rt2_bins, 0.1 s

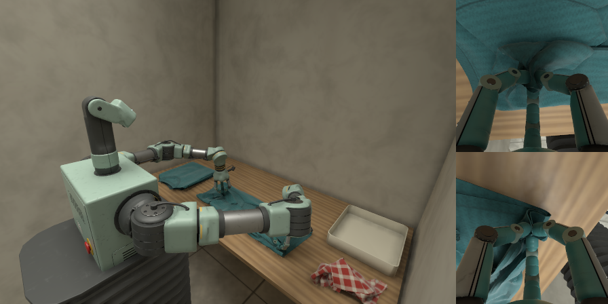R 547 -303 835, -19 0 -98, -95 25 19, 2, tips 0 -10 143, 7 4 142, -8 5 142. L 641 150 871, 15 0 -99, 35 -94 5, 3, tips 0 10 144, 8 -4 143, -9 -3 143. Base. Camera -132 -624 1531, 68 65 -36, 70 -72 2

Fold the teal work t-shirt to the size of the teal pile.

0 128 128 128 128 128 128 229 128 128 128 128 128 128 128 128 128 121 129 138 128 129 128 226 128 128 128 128 128 128 128 128 128 128 128 128
